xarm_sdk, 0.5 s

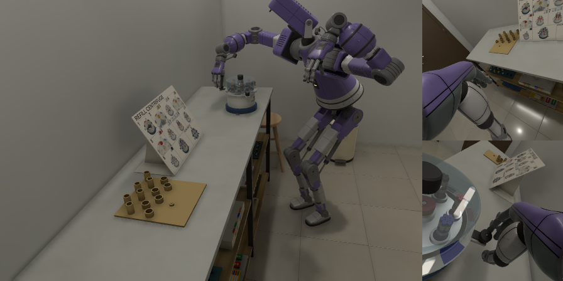R 512 -296 144, 0 0 -100, 68 73 1, 33, tips 17 26 124, 26 78 127, 6 72 126, -10 40 65. L 329 402 340, 0 0 -100, -92 -39 0, 96, tips 15 12 123, 21 -106 124, 4 -106 125, -13 -107 122. Base. Camera 1121 1517 731, -25 -86 -45, -95 31 -7
right.set_servo_cartesian([511.9, -295.9, 143.8, 179.7, 0.1, 137.0])
right.set_gripper_position(295)
right.move_thumb(16.7, 26.3, 124.1)
right.move_index(26.0, 77.6, 126.6)
right.move_middle(6.4, 71.5, 125.8)
right.move_ring(-9.8, 40.4, 65.5)
left.set_servo_cartesian([329.3, 401.8, 339.8, 179.9, -0.1, -67.1])
left.set_gripper_position(850)
left.move_thumb(15.1, 12.0, 123.1)
left.move_index(21.1, -105.7, 124.2)
left.move_middle(4.0, -106.2, 125.3)
left.move_ring(-12.5, -106.9, 121.5)
base.move(0.0, 0.0, 0.0)

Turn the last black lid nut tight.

right.set_servo_cartesian([503.8, -265.8, 141.5, 180.0, 0.0, 136.7])
right.set_gripper_position(246)
right.move_thumb(15.0, 25.1, 124.1)
right.move_index(23.7, 68.1, 125.4)
right.move_middle(6.1, 67.9, 125.2)
right.move_ring(-9.8, 40.5, 65.3)
left.set_servo_cartesian([330.2, 399.9, 340.4, 180.0, 0.0, -67.1])
base.move(0.2, -0.4, -0.1)
